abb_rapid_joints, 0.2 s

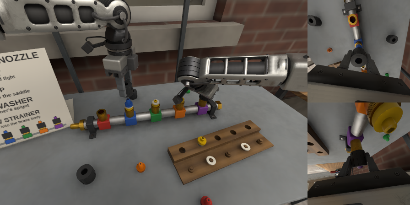R joints 93 34 -102 98 -128 100 -62, 536 -244 927, 42 -56 -72, 81 59 1, 40. L joints 111 16 -107 76 -68 85 128, 497 57 994, 0 0 -100, 95 -31 0, 40. Torso joints 367. Base. Camera 124 -6 1249, 76 -6 -65, -8 -100 0
T_ROB_R: MoveAbsJ [93.1,34.1,-102.2,98.3,-128.1,100.4,-61.7], vmax, fine, tool0;
T_ROB_R: g_MoveTo 39.7;
T_ROB_L: MoveAbsJ [111.3,16.0,-106.8,76.5,-67.5,85.1,128.2], vmax, fine, tool0;
T_ROB_L: g_MoveTo 40.1;
Set_torso [367.0];
Set_base [0.0,0.0,0.0];

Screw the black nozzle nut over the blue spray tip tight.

T_ROB_R: MoveAbsJ [93.0,34.9,-102.4,98.8,-127.8,100.3,-62.0], vmax, fine, tool0;
T_ROB_R: g_MoveTo 34.2;
T_ROB_L: MoveAbsJ [111.3,15.8,-106.8,76.4,-67.5,85.2,128.2], vmax, fine, tool0;
T_ROB_L: g_MoveTo 34.2;
Set_base [0.1,0.0,0.0];
